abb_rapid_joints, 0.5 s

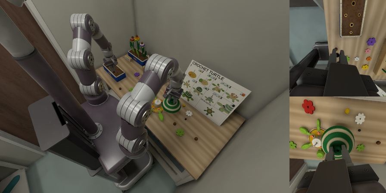R joints -14 15 40 86 1 39 -2, 441 -93 162, 1 1 -100, 27 -96 -1, 26. L joints 44 9 32 108 -3 28 37, 296 429 176, 2 6 -100, 98 -21 1, 13. Torso joints 755. Base. Camera -7 -387 876, 36 49 -79, 77 -64 -4
T_ROB_R: MoveAbsJ [-13.8,15.3,39.8,85.9,0.6,38.5,-2.1], vmax, fine, tool0;
T_ROB_R: g_MoveTo 26.0;
T_ROB_L: MoveAbsJ [44.4,8.5,31.8,108.3,-3.5,28.2,36.6], vmax, fine, tool0;
T_ROB_L: g_MoveTo 12.8;
Set_torso [754.8];
Set_base [0.0,0.0,0.0];

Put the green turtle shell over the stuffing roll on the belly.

T_ROB_R: MoveAbsJ [-18.7,15.4,39.6,85.8,0.5,38.6,2.9], vmax, fine, tool0;
T_ROB_R: g_MoveTo 0.0;
T_ROB_L: MoveAbsJ [44.5,8.6,31.8,108.3,-3.5,28.3,36.5], vmax, fine, tool0;
T_ROB_L: g_MoveTo 0.0;
